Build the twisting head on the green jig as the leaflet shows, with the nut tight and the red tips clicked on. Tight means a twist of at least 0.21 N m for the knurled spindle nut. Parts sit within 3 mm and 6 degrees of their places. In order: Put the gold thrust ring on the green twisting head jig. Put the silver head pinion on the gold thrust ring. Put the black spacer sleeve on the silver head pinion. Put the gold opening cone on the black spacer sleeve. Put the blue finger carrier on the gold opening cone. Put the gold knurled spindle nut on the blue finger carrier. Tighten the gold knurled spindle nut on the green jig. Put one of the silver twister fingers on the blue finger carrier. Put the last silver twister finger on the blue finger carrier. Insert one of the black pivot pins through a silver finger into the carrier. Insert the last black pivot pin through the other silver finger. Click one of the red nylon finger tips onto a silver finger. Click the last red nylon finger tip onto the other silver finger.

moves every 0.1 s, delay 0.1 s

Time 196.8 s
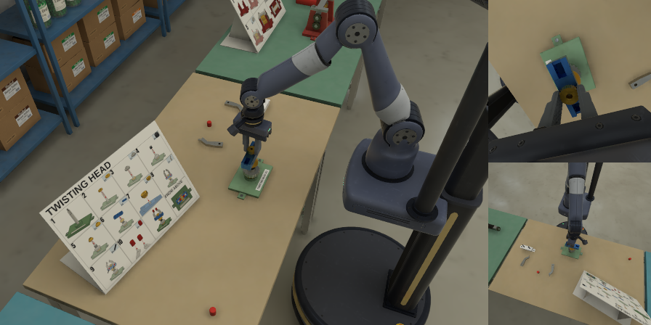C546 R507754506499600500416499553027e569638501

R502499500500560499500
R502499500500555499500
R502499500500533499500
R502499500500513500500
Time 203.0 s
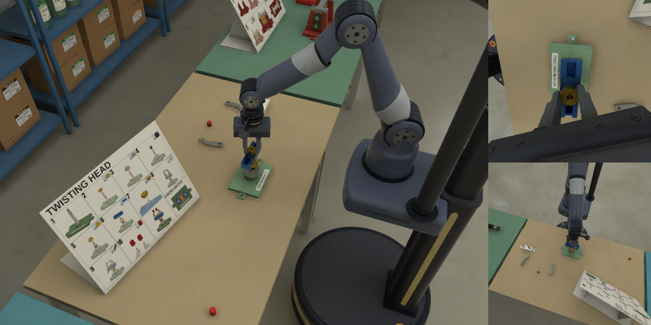C546 R506754505500600500400500506027e569638501

R503500501500530499500
R503500501501519499500
hold
hold
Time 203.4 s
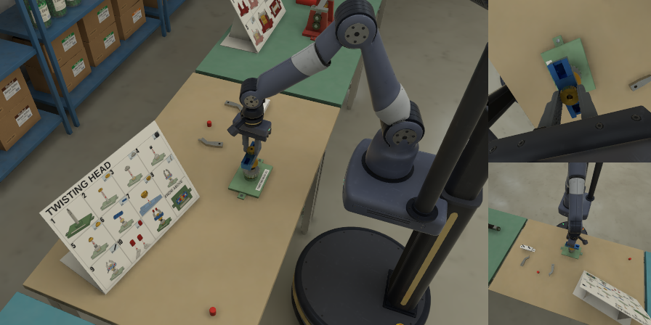C546 R506754505500600500410500543027e569638501

hold
R503500501500512500500
R503500501500524500500
R503500501500529499500
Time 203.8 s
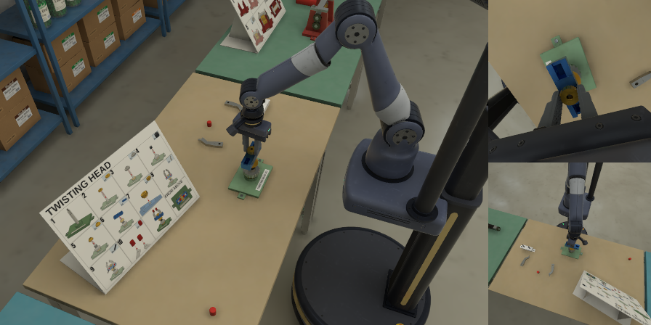C546 R506754505500600500413500550027e569638501

R503500501500527499500
R502500500500517499500
R502500500500506500500
hold
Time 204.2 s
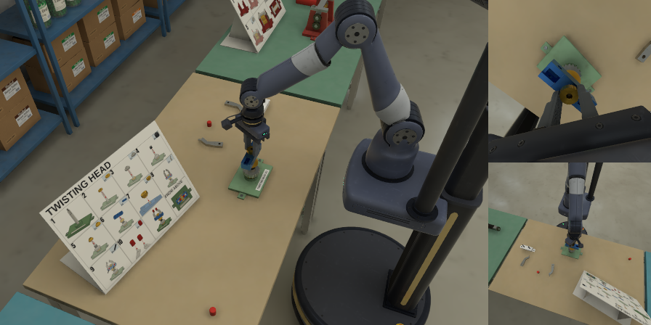C546 R507754506500600500436500577028e568638501

hold
R502500500500500500514
hold
hold
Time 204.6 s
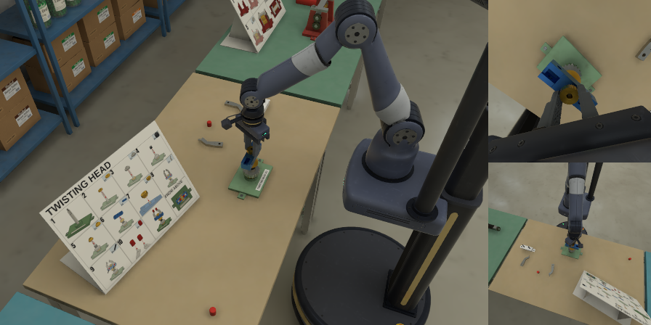C546 R507754506500600500436500577033e569638501

hold
R500497500
R500490500
R501483501
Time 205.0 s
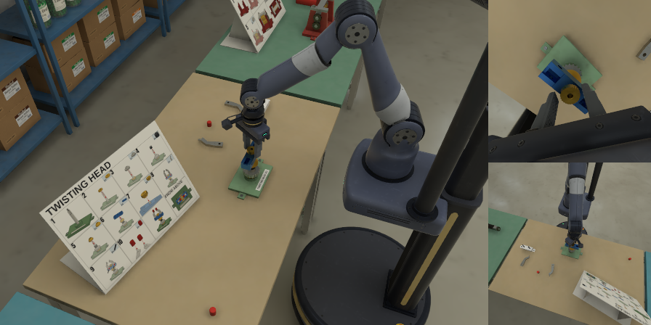C546 R507753506500600500436500577042e569638501

R500479505500497500500
R499480511500494501500
R496491525501488503500
R494504540502481504500
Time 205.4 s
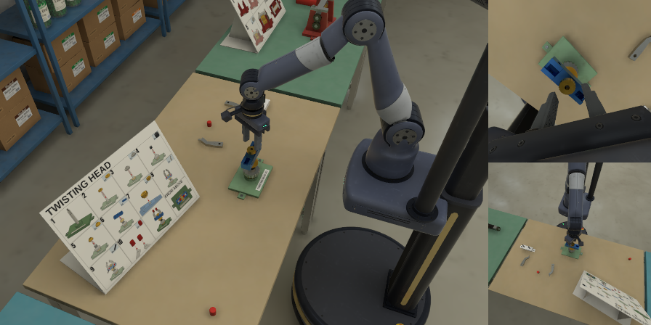C546 R506746508499600500433499574042e573635501

R492514550503475505500
R491519555504470505500
R491521556506466506500
R491521557507464506500
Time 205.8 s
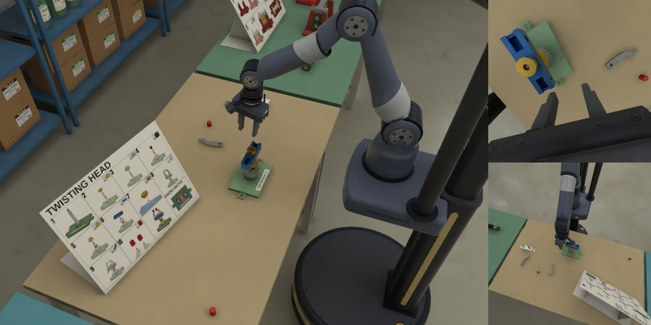C546 R503750528492600503412492546042e570638510

R491519556509463506500
R490518556510462506500
R490518556511461505500
R490517556512462505500
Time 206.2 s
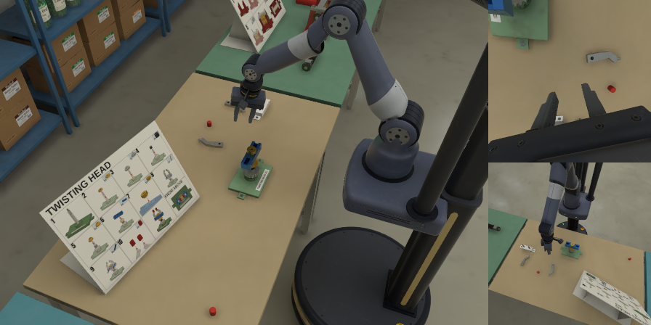C546 R498759552481598508402482491042e565644522

R491515555513464505500
R491514555513466504500
R490513556514467503500
R490514558515468503500
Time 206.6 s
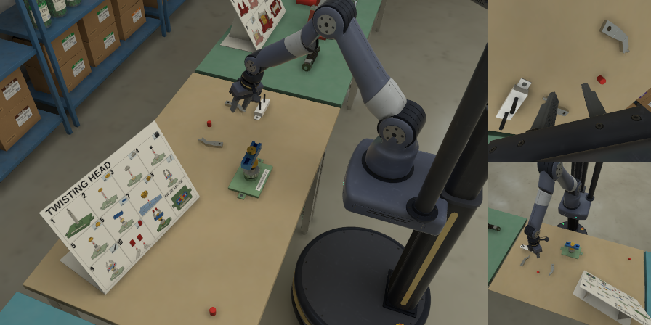C546 R494766576470595512423483439042e562652535

R491514554513473503500
R493516547511478502500
R495516531508485501500
R497515514505491501500
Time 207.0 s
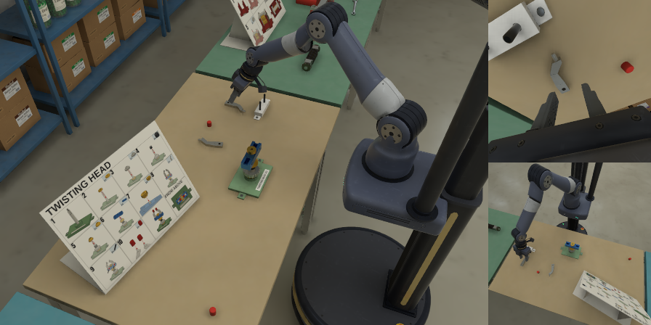C546 R490773600461591515455496411042e560665548

R499509504503496501500
R501502501
hold
hold
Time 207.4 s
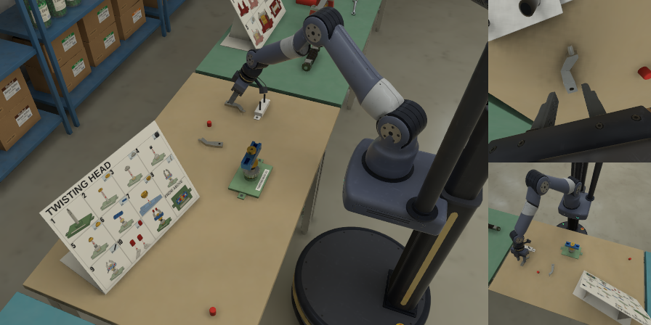C546 R489777604459590516463500407042e559669551

hold
hold
R501499498
hold
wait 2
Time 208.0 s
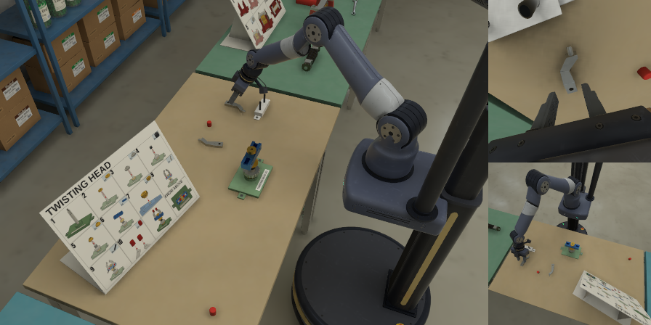C546 R489777604459590516462500407042e559669551

R499508499
R498516499
R499518499
R500514500
R501507500
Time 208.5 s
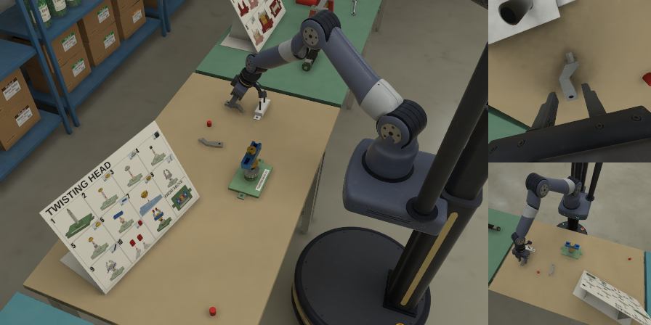C546 R488783603459590516462500407042e557672552

R501502500
R501499500500501500500
hold
hold
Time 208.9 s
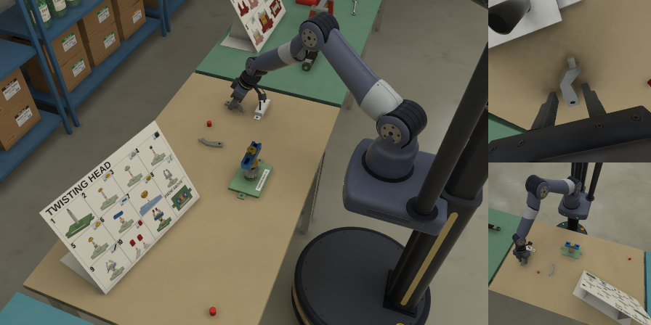C546 R488785604460590517462500408042e557674553

R501499499500500500460
R501499499500500500460
R501499499500500500460
hold
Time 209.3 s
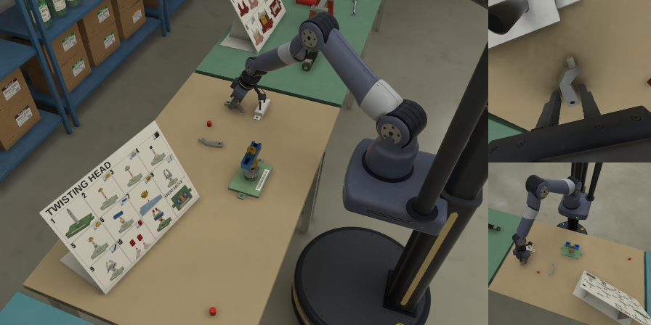C546 R488785603460590517462500408028e557674552

hold
hold
hold
R501494500
R500488499501499500500
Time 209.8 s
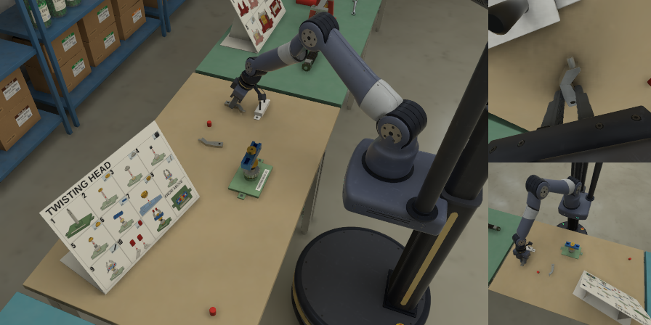C546 R488785603460590517462500408021e557674552

R496481494502495498500
R490477486504490494500
R482478472508483489500
R477481459512476486500
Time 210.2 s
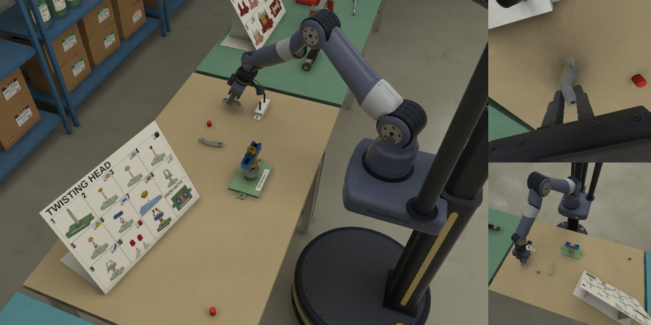C546 R485777599464592517472507404021e557670549

R477485451514471484500
R480486448516468483500
R485486446518465483500
R489486445520463483500
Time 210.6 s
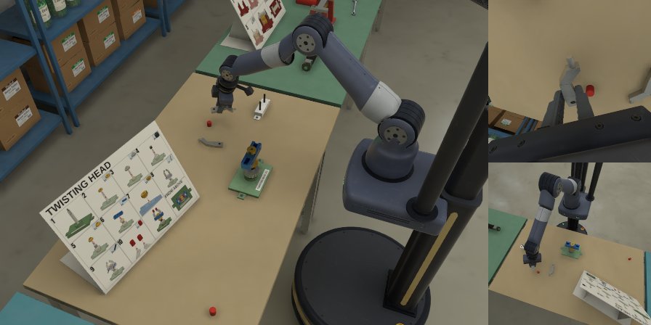C546 R475771578478594525520530407021e549666535

R494485447520462484500
R498485450520462485500
R502484451520461487500
R504483451521461488500
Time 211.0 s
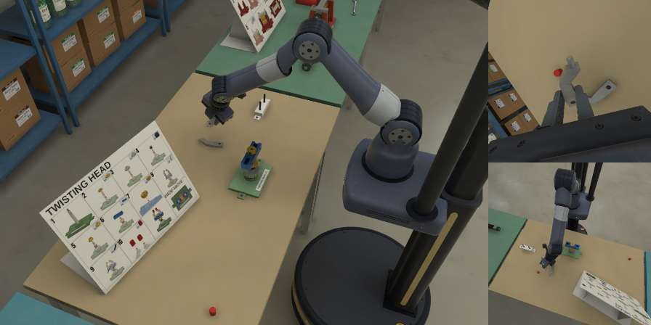C546 R473765555480589542573542446021e547659517

R508481453521461490500
R510481455520462491500
R514480456519462492500
R517480455519462493500
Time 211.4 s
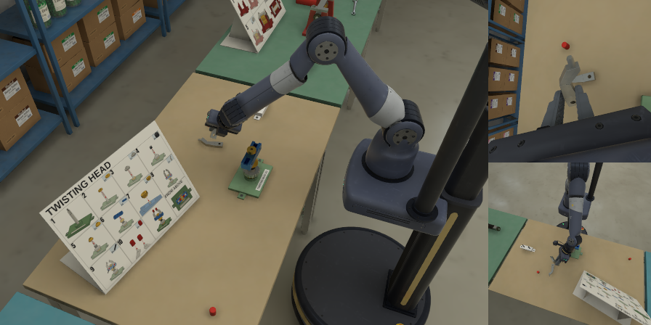C546 R476757534464577552593536510021e553650502

R520479456518463495500
R524478456518462496500
R529477456517463497500
R533477456516464498500
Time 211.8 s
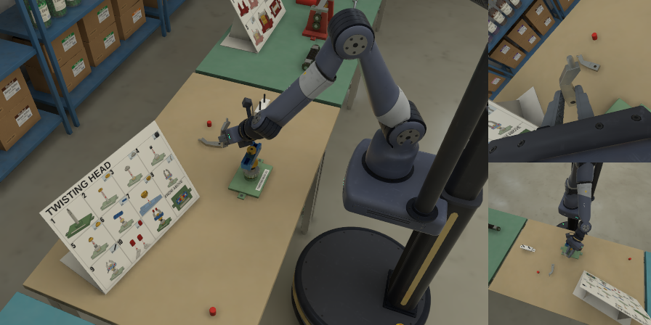C546 R485748514441567546572519567021e565640493

R536480460514468498500
R535487468511475499500
R526497480507484500500
R515504490503493500500
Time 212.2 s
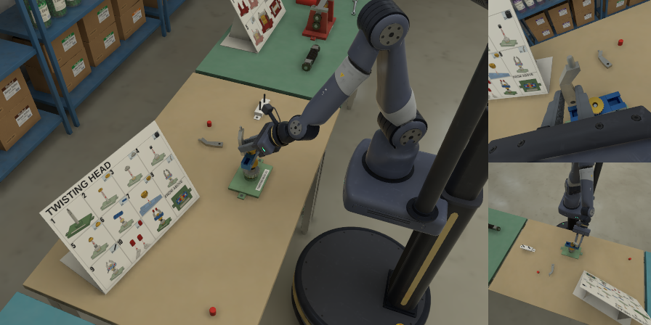C546 R500741498426561529537501593021e581632490

R506504497
R502501500
hold
hold
hold
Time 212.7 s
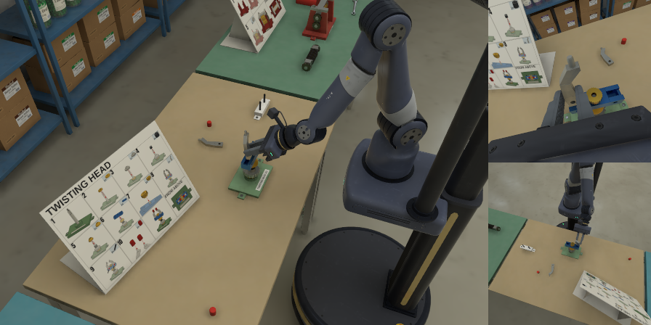C546 R503743496425560527534500594021e582631489

hold
R500500502
hold
R501500502
hold
R501499501
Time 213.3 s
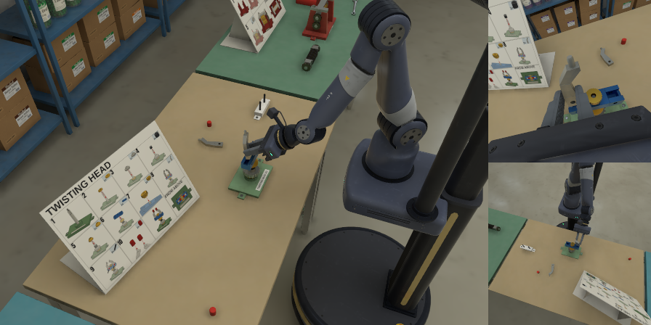C546 R503743497425560527534500594021e582631489

hold
R500502500
R499508500
R499511500500501501500
R499509500
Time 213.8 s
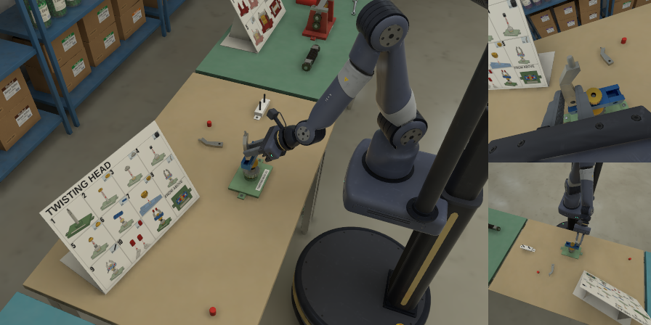C546 R502745496425560527534500594021e580632489

R500505501
R500501503
R500501504
R499501504
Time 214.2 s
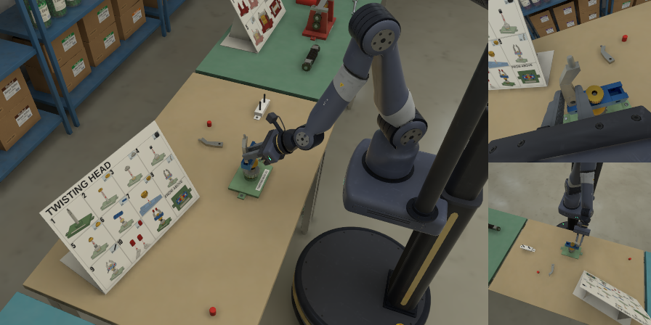C546 R502747497425560528535500594021e576634488

R501501502501500500500
R502501501502500502500
R504503501503500505500
R504503501503500507500
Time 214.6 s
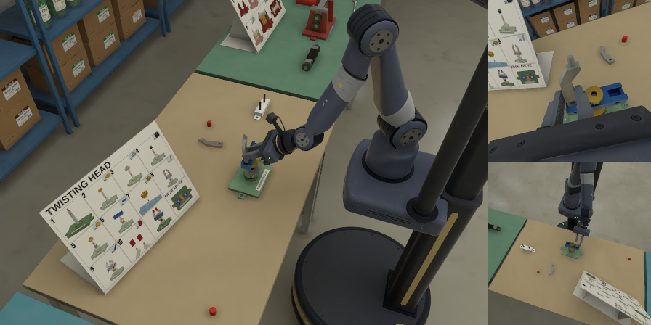C546 R502748497424559528535500594021e575635488

R503503500502500506500
R503501501501500503500
hold
R502499501
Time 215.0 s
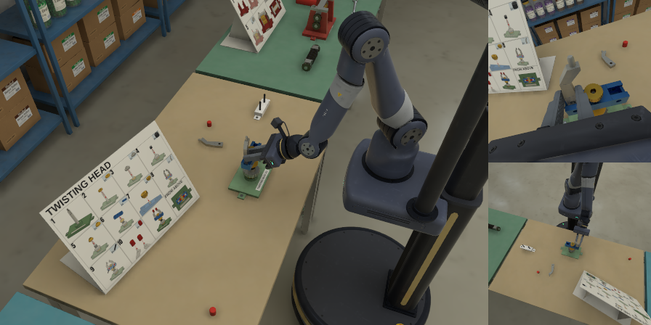C546 R502749497420551530535500594021e570638485

hold
R502501501501500502500
R503503501502500505500
R503505500503500505500
R503506500502500504500
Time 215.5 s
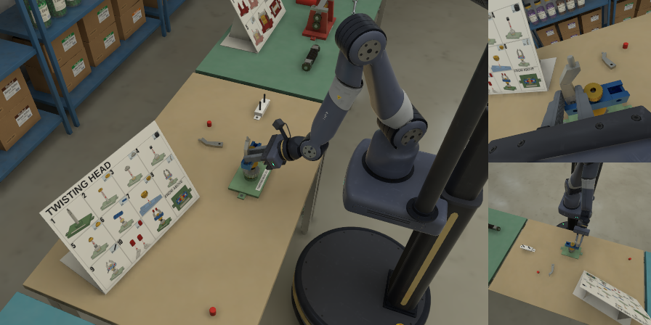C546 R503750497418548530535500594021e568639484

R502505500501500503500
R502504501
R502502501
hold
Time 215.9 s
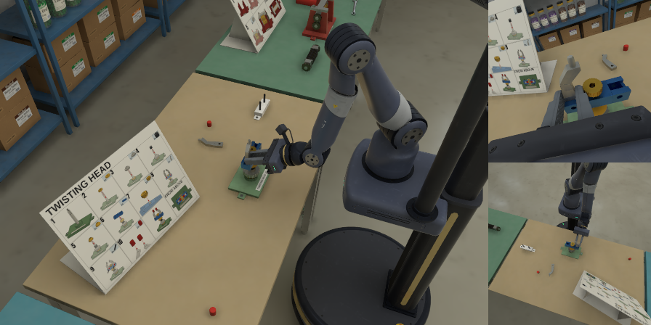C546 R503752496415543531535500594021e563643481

hold
R501501501500501499510
R501501501500501499505
hold
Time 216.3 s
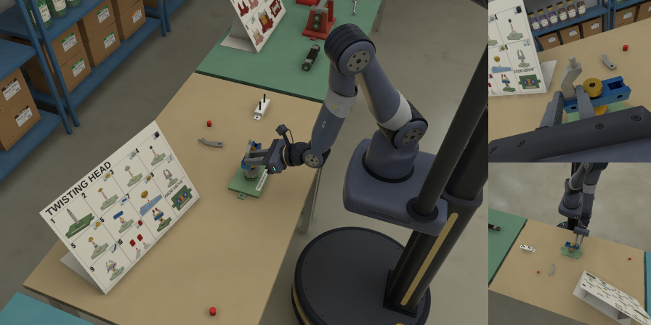C546 R503752496416543532535500594027e563643481

hold
R505499500
R512495497
R517489495
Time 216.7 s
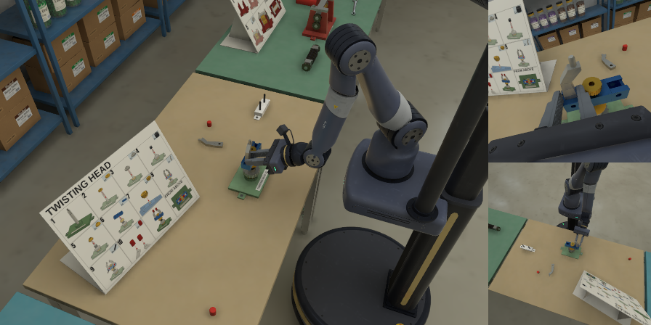C546 R504752496416544532535500594026e563643481

R519481494
R513471496
R503458500
R497451503
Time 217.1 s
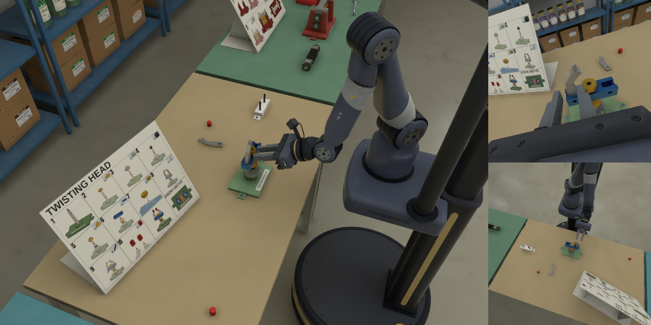C546 R510742494416544532535500594026e575636481

R496449503
R497459501
R498476501
R500491501
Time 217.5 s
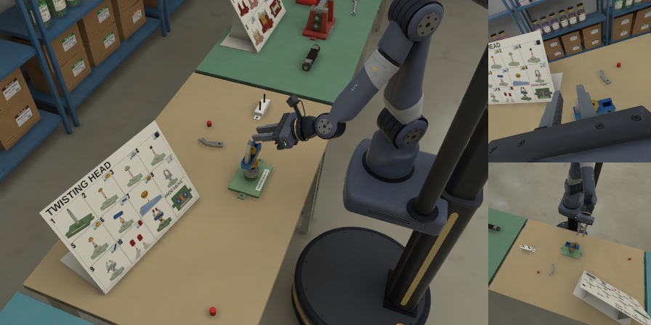C546 R509723494416544532535500594026e599626491

hold
R500499500
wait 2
B501502499
B505509496
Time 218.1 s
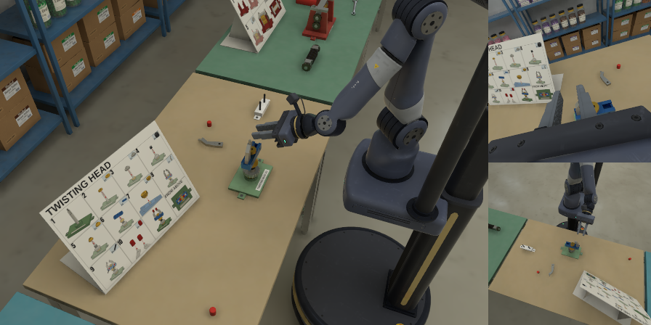C546 R509722494416544532535500594026e601626492

B511520492
B517530489
B521538486
B526545482
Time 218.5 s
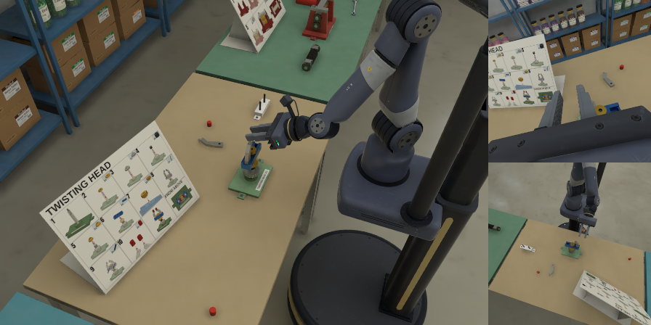C546 R502722491416543534537500593026e595626487

B529550479
B532554478
B533557477
B533557477
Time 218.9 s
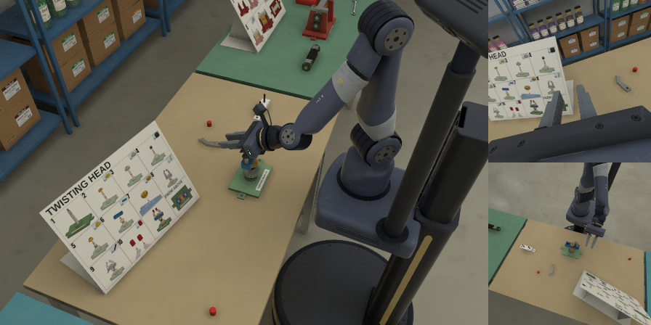C546 R483722483419544539543500590026e575626473

B532555478
B529550480
B526546482
B522539485
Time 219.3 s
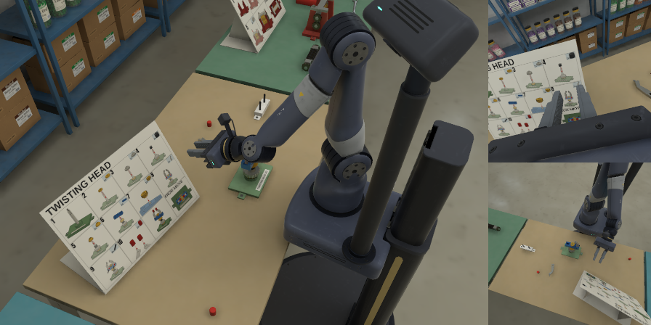C546 R461722476422544544549499587026e553626460

B517530488
B511520491
B506511495
R502499501
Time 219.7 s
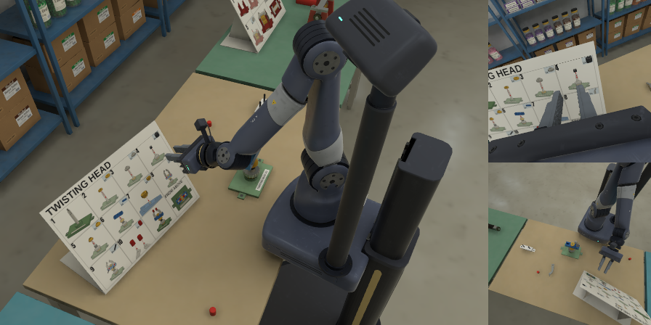C546 R449722472423544547552499585026e540626453

hold
hold
hold
hold
